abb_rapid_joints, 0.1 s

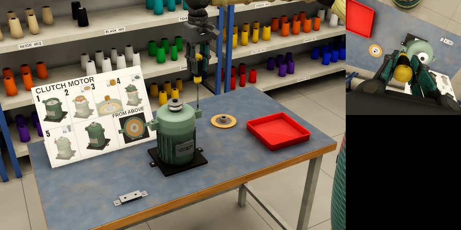R joints 111 36 83 100 107 92 -97, 730 -89 358, 0 -1 -100, 34 94 -1, 31. Torso joints 623. Base. Camera -16 837 882, 59 -63 -52, -74 -67 -3
MoveAbsJ [110.6,36.3,82.8,100.5,106.9,92.4,-96.7], vmax, fine, tool0;
g_MoveTo 30.9;
Set_torso [622.7];
Set_base [0.0,0.0,0.0];

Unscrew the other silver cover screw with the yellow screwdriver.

MoveAbsJ [109.0,36.4,84.3,100.4,106.0,93.1,-120.9], vmax, fine, tool0;
g_MoveTo 0.0;
Set_base [0.1,0.0,0.0];
